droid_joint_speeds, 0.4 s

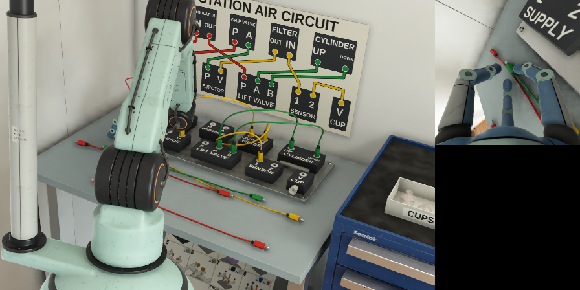R joints -8 37 113 88 51 26, 446 264 37, 10 81 -58, -6 -57 -82, 26, tips 0 -21 147, 18 10 147, -18 11 147. Torso joints 261. Base. Camera -994 -445 934, 84 24 -49, 30 -95 6

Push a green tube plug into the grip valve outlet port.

[-0.25, 0.10, -0.22, 0.06, -0.18, 0.20, 0.99, 0.000, 0.015, -0.006, -0.016, -0.010, -0.009, 0.018, -0.011, -0.009, 0.000, 0.000, 0.000, 0.000]
